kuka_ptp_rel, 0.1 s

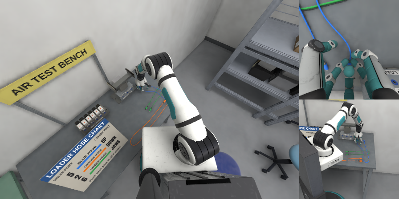R joints -22 68 74 2 36 -66, 646 242 884, 2 3 -100, 7 100 3, 45, tips 0 -60 146, 21 -7 147, 7 9 149, 12 -17 93, -8 -4 148. Torso joints 869. Base. Camera 9 186 1797, 48 -2 -88, -4 -100 0

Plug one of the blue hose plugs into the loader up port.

PTP_REL {A1 -1.58, A2 -1.20, A3 2.39, A4 0.04, A5 -1.09, A6 2.58}
GRIP(30.3)
